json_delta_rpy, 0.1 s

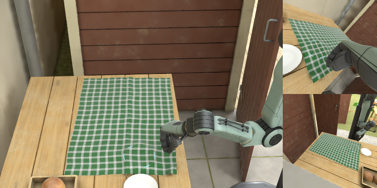R 505 29 81, 9 1 -100, 56 -83 4, 0, tips 19 50 148, 28 63 150, 5 61 150, -17 63 145. Camera 654 1113 1225, -3 -78 -62, -100 4 0

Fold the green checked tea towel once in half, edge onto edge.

{"arm": {"position": {"x": -0.7, "y": 0.7, "z": -3.1}, "rotation": {"roll": 0.0, "pitch": 0.0, "yaw": -1.0}, "middle": {"middle_x": 0.0, "middle_y": 1.7, "middle_z": 0.7}, "ring": {"ring_x": 0.0, "ring_y": 0.9, "ring_z": 0.0}}}
